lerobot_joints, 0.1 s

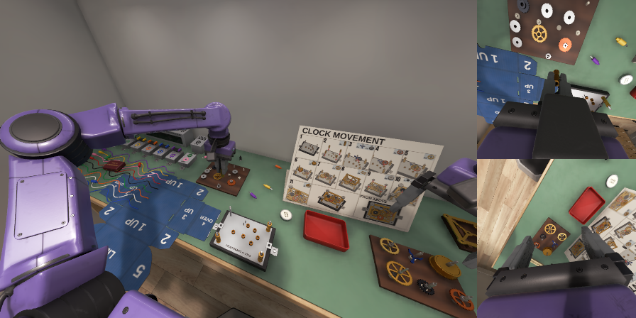R joints 155 60 60 115 82 131 -132, 370 -246 274, 0 0 -100, 69 72 0, 94. L joints 135 44 49 99 -32 -96 70, 513 232 132, 1 0 -100, 0 -100 0, 11. Torso joints 672. Base. Head 20 40. Camera 130 29 547, 72 26 -65, 34 -94 0
{"right_j1.pos": 155.4, "right_j2.pos": 59.7, "right_j3.pos": 60.4, "right_j4.pos": 115.1, "right_j5.pos": 82.0, "right_j6.pos": 130.6, "right_j7.pos": -131.9, "right_grip.pos": 100, "left_j1.pos": 135.0, "left_j2.pos": 43.5, "left_j3.pos": 49.1, "left_j4.pos": 98.7, "left_j5.pos": -31.6, "left_j6.pos": -95.7, "left_j7.pos": 69.9, "left_grip.pos": 12, "t1.pos": 672.0, "forward.pos": 0.0, "left.pos": 0.0, "turn_left.pos": 0.0, "pan.pos": 19.8, "tilt.pos": 40.4}

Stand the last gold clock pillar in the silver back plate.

{"right_j1.pos": 155.4, "right_j2.pos": 59.8, "right_j3.pos": 60.4, "right_j4.pos": 115.1, "right_j5.pos": 82.0, "right_j6.pos": 130.5, "right_j7.pos": -131.8, "right_grip.pos": 100, "left_j1.pos": 140.2, "left_j2.pos": 44.2, "left_j3.pos": 49.3, "left_j4.pos": 112.9, "left_j5.pos": -31.5, "left_j6.pos": -91.9, "left_j7.pos": 79.6, "left_grip.pos": 0, "t1.pos": 672.3, "forward.pos": 0.1, "left.pos": 0.0, "turn_left.pos": 0.0, "pan.pos": 19.8, "tilt.pos": 40.4}
